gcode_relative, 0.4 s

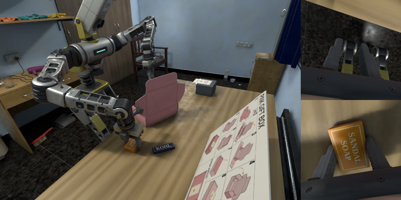R 507 -326 16, -1 15 -99, 100 7 0, 50. L 359 170 131, 8 0 -100, 0 -100 0, 30. Base. Camera 835 -734 528, -42 76 -49, 89 45 -6

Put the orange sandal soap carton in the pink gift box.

T1 G91 G1 X-0.3 Y0.1 Z29.0 A0.0 B0.0 C0.0 S47.5
